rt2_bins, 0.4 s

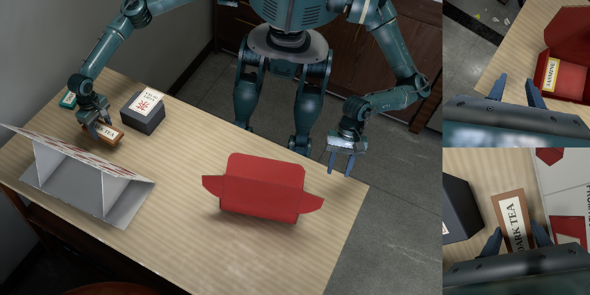R 482 -554 62, 5 15 -99, 96 -29 0, 58. L 512 241 160, 43 0 -90, 4 -100 2, 40. Base. Camera 1303 65 1314, -56 -13 -82, -25 97 1

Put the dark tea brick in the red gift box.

0 128 128 143 128 128 128 133 128 128 128 128 128 128 162 128 128 128
